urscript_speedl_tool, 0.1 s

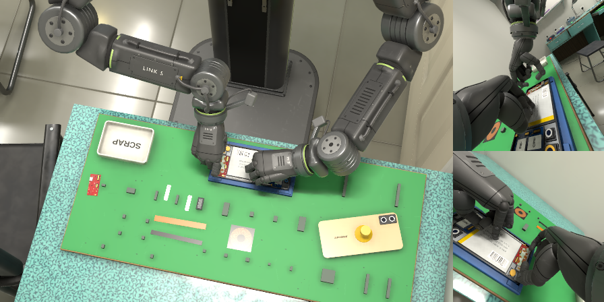R -56 1422 482, 13 99 -2, -21 0 -98, 15, tips 14 20 90, 14 59 91, 5 37 62, -8 33 55, -18 33 50. L 16 1426 464, -39 92 6, 92 38 10, 0, tips 17 -37 67, 14 -43 105, 5 -36 63, -8 -34 55, -19 -33 50. Base. Camera 1462, -3 94 33, 100 3 0

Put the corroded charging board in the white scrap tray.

speedl(in_tool([0.000, 0.000, 0.000, 0.00, 0.00, 0.00]), a=5) # right
rq_move(211) # right
set_thumb([0.000, 0.022, -0.008]) # right
set_index([-0.001, -0.016, -0.008]) # right
set_middle([0.000, 0.000, 0.000]) # right
set_ring([0.000, 0.000, 0.000]) # right
set_little([0.000, 0.000, 0.000]) # right
speedl(in_tool([0.000, 0.006, 0.001, 0.00, 0.00, 0.00]), a=5) # left
rq_move(255) # left
set_thumb([0.000, 0.000, 0.000]) # left
set_index([0.000, 0.000, 0.000]) # left
set_middle([0.000, 0.000, 0.000]) # left
set_ring([0.000, 0.000, 0.000]) # left
set_little([0.000, 0.000, 0.000]) # left
set_base([0.000, 0.000, 0.00])
